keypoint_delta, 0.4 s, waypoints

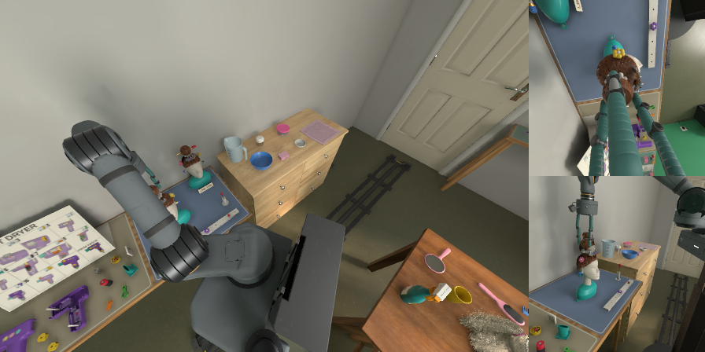R -512 668 436, 0 100 0, 96 0 -28, 55. Base. Camera 978, 0 79 61, 100 0 0

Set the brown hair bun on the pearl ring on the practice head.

R500517500510499497491500503
